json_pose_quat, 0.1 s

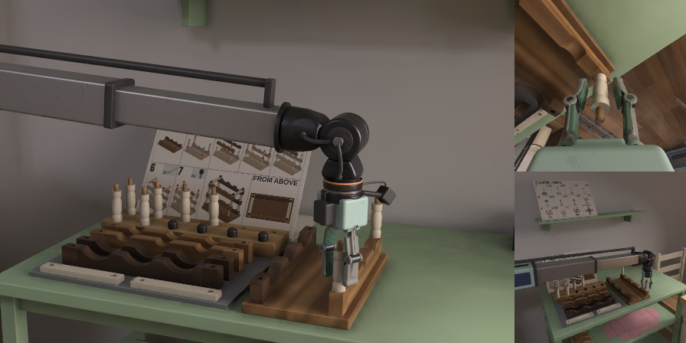R 1067 19 892, 0 1 -100, 81 -59 0, 40. Camera 1332 -1122 1336, -33 92 -23, 94 34 1
{"arm": {"position": [1.067, 0.019, 0.892], "rotation": [0.002, -0.892, -0.452, -0.003], "gripper": 0.040}}

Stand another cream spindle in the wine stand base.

{"arm": {"position": [1.067, 0.019, 0.896], "gripper": 0.041}}
